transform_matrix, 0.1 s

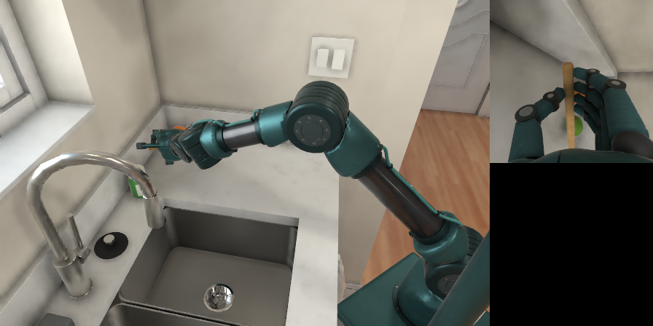R 765 364 996, 84 0 -53, 52 -28 81, 10, tips 0 -18 144, 35 10 146, 12 10 146, -12 10 146, -35 10 146. Camera -124 633 1643, 66 -42 -63, -54 -84 -1
matrix: 0.144 0.515 0.845 0.765 0.961 -0.276 0.004 0.364 0.235 0.812 -0.535 0.996; gripper: 0.010; thumb: 0.000 -0.018 0.144; index: 0.035 0.010 0.146; middle: 0.012 0.010 0.146; ring: -0.012 0.010 0.146; little: -0.035 0.010 0.146

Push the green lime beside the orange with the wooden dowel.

matrix: 0.200 0.576 0.793 0.714 0.950 -0.313 -0.013 0.371 0.240 0.755 -0.610 1.000; gripper: 0.000; thumb: 0.000 0.003 0.135; index: 0.035 -0.002 0.141; middle: 0.012 0.001 0.142; ring: -0.012 0.002 0.143; little: -0.035 0.001 0.142
